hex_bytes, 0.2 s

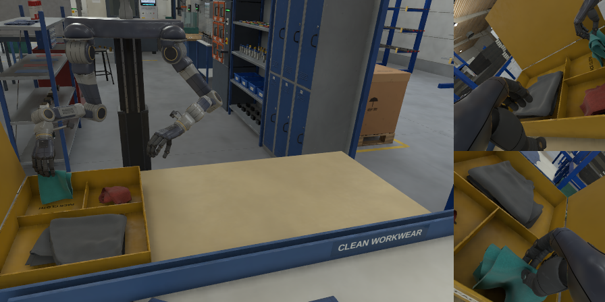R -691 672 1207, 2 100 -5, 32 -5 -95, 6, tips 14 39 123, 21 60 125, 4 61 125, -13 56 122, -28 57 109. L -261 586 1238, -28 92 -28, 65 40 64, 60, tips 15 -9 124, 21 -84 125, 4 -84 126, -12 -85 122, -27 -86 109. Base. Camera 809, 2 41 91, 100 -4 0

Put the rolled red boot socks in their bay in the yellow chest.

7FD880833800800800FFF800800800800800800800800800800800800800800800800800800800800800609800800800800800800800800800800800800800800800800800800
